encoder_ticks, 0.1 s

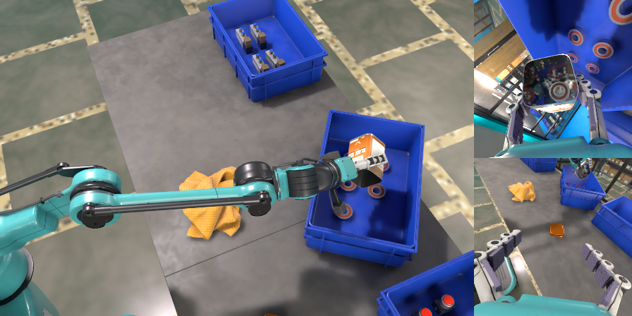R joints 43 16 130 58 94 89, 494 -315 1076, 52 67 -53, 78 -63 -2, 116. L joints -13 68 97 -39 40 107, 982 70 1043, 83 23 -51, -56 37 -75, 68. Torso joints 137. Camera 499 -466 2035, 15 55 -82, 94 -34 -5
2540,2230,3530,2711,3121,3056,116,1904,2827,3147,1607,2506,3260,68,137

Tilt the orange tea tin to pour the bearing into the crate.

2540,2230,3530,2711,3122,3056,116,1905,2886,3153,1522,2479,3200,60,138
